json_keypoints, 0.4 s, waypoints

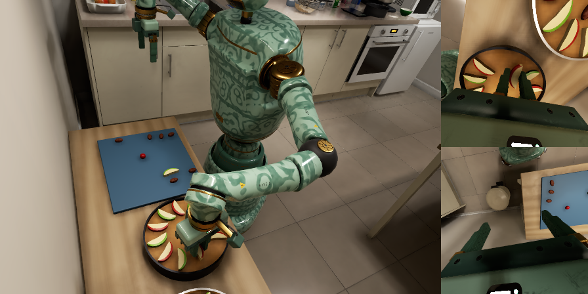R 407 -163 271, 0 0 -100, 0 100 0, 110. L 523 509 77, -1 0 -100, 99 15 -1, 20. Base. Camera 730 792 704, -46 -60 -65, -85 50 14
{"right": {"points": [406.7, -163.3, 391.3, 406.6, -228.3, 271.3, 406.6, -98.3, 271.3]}, "left": {"points": [523.8, 509.4, 197.4, 542.9, 512.5, 77.3, 503.2, 506.5, 77.6]}, "base": [0.0, 0.0, 0.000]}

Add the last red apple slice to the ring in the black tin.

{"right": {"points": [406.8, -163.7, 391.2, 406.7, -228.7, 271.2, 406.7, -98.7, 271.2]}, "left": {"points": [523.7, 517.1, 188.7, 542.0, 520.8, 68.7, 504.4, 515.2, 68.8]}}
